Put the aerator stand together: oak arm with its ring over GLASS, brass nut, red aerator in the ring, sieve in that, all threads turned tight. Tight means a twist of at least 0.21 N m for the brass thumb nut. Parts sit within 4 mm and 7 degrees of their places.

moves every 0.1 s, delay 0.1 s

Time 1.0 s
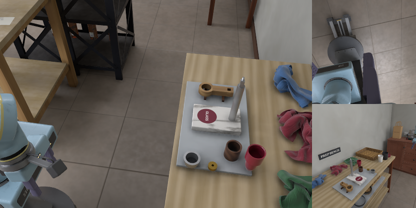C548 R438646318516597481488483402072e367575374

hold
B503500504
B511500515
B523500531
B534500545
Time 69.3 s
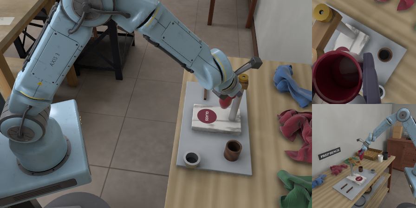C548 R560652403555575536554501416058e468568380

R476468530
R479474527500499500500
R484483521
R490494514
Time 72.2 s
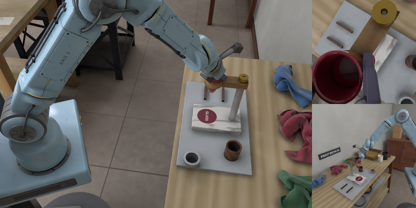C548 R556662428554576537556501417060e471570387

hold
hold
R502499498
R502497497
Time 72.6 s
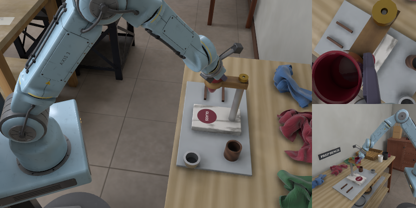C548 R556662428554576537556501417072e471571387

R501487498
R500476499
R499474499
R499478496500501500500
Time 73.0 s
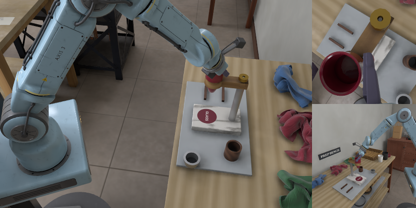C548 R556655427554575537556501417072e467568390

R495485490
R490490482500502501500
R484495469500503501500
R480498460499503501500
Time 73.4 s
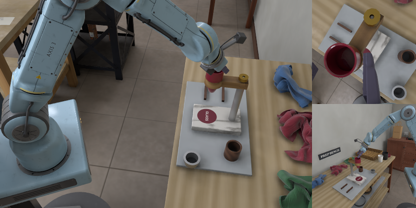C548 R553649420554576536554501416072e461564390

R478502455499504501500
R478507455500505501500
R479513456500505501500
R482517459500504502500
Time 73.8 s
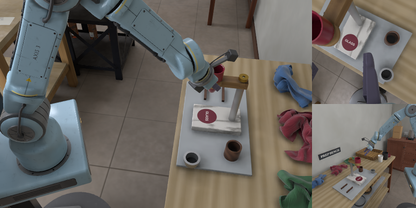C548 R544651401556577532548501412072e454560380

R485521464500504502500
R487525470499504501500
R489529474499504501500
R491533478500504501500
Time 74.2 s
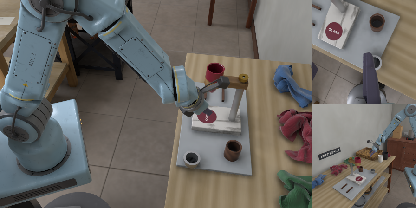C548 R538661385556578528543501410072e455560371

R493538482500504501500
R494542485499504501500
R495544489499504501500
R496546491499504501500
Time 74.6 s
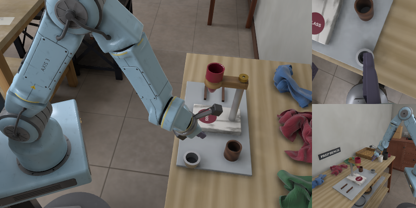C548 R535678378556579524537502407072e465566370

R497549493499504501500
R498548495499504501500
R499540497500503500500
R500528499500502500500
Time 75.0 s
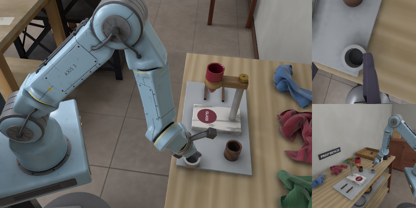C548 R534699375556580519531501405072e482579377

R499515500
hold
hold
hold
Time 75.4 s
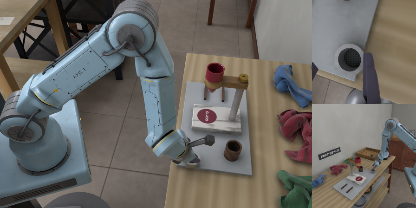C548 R534705375557580519530501405072e488586379

R502509500
R504518499
R504520500
R501516502
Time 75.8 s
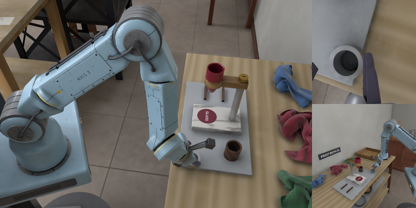C548 R535710374557580519530501405072e491589380

R499512503
R500508503500500500476
R500505501
hold
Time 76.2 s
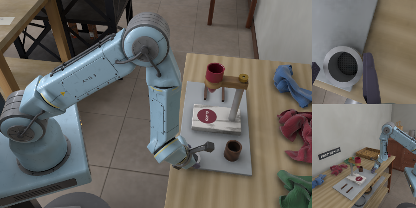C548 R535714376557580519530501405063e495594381

hold
hold
hold
R500489501
R501477503500500500490
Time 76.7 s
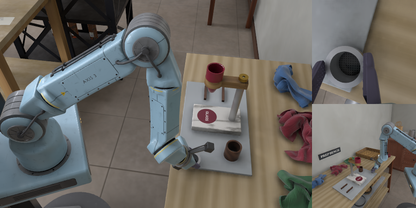C548 R535715375557580519530501405055e495595381

R504466510e476469500
R507460517e471465503
R508456521e467465505
R509455524500501500500e466467504
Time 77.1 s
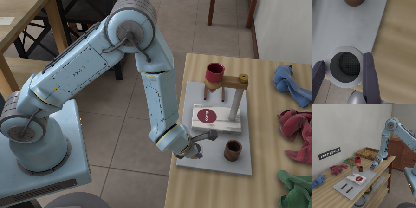C548 R536701380557580519530501405055e485583382

R510454525
R510454525499501500500
R510455524
R510454524
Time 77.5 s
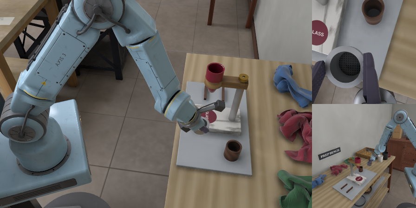C548 R540681390557580518529501404055e471570383

R509456522
R509457521500501500500
R509457521e486492480
R509456522
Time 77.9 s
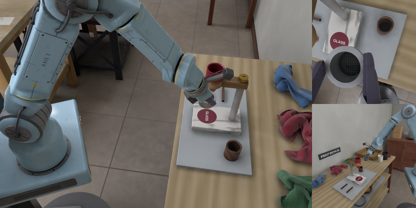C548 R544661401557581517528501404055e460563374

R508461522
R507469518
R505484513
R503498508
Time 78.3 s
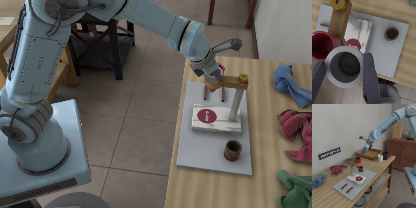C548 R547644410556581517528501404055e456561370

R502503505
hold
hold
R503503510
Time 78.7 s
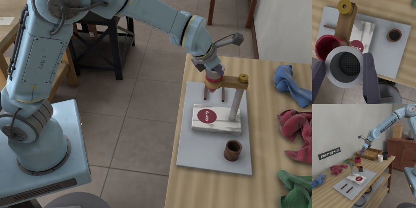C548 R548643412556581517528501404055e457561372

R507505522
R510505528
R509504525
R506507518
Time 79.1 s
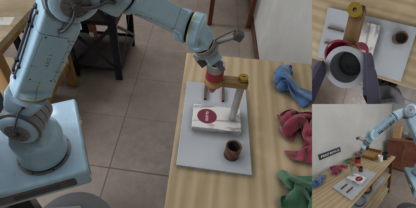C548 R550645420556581517528501404055e461563376

R503509511
R501511504
R500512501
R500512500
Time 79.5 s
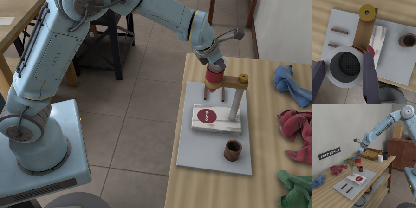C548 R552649425556581517528501404055e464565381

R500511500
R500507500
hold
hold
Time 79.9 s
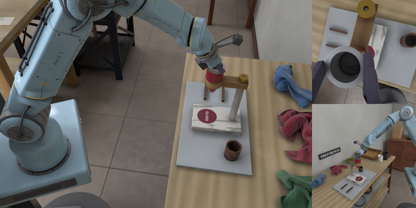C548 R552653425557581517528501404055e466566383

R500500500
hold
hold
hold
R500500500500500500517
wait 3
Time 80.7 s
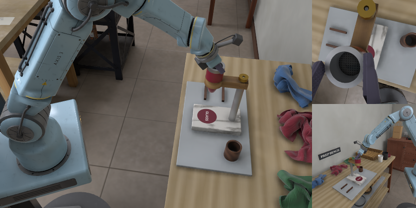C548 R552653426557581517528501404063e466566383

hold
R501500498
R501500496
R500493496
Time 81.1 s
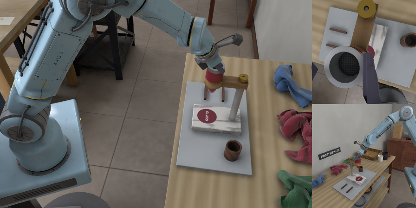C548 R552653425557581517528501404072e466566382

R498482498
R494470498
R490463497500501500500
R488460497
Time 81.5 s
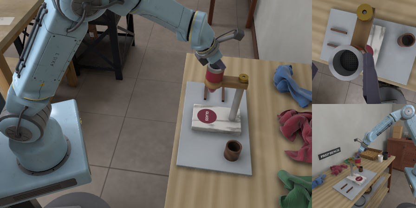C548 R551646424557581517528501404072e462564379

R488461497e481490483
R491469497e487494482
R494477497e491496487
R496487500
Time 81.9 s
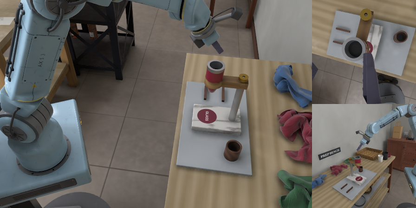C548 R546629422557581517527501404072e454559372

R499495500
hold
hold
hold
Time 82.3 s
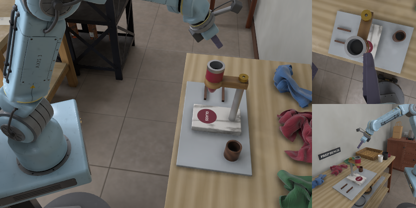C548 R545626422557581517527501404072e453559371

hold
hold
hold
hold
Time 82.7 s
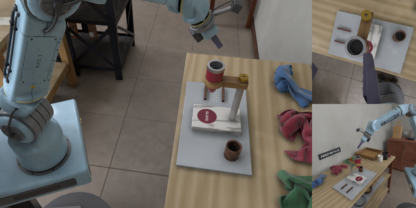C548 R545626422557581517527501404072e453559371

hold
hold
hold
hold
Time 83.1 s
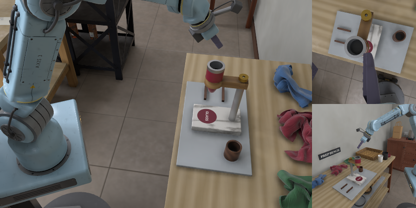C548 R545626422557581517527501404072e453559371

done
